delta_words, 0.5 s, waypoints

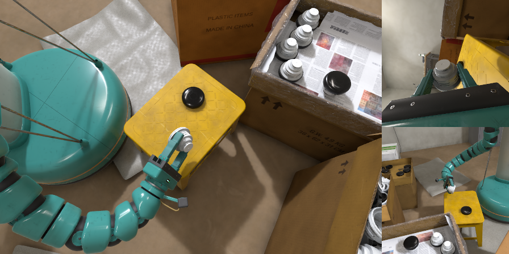R -19 608 171, 52 -1 86, 32 93 -18, 55. Camera 967, 0 94 33, 100 0 0

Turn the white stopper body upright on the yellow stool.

R left 20 down 3 near 15 tipaway 33 cw 3 tipleft 36 close 10
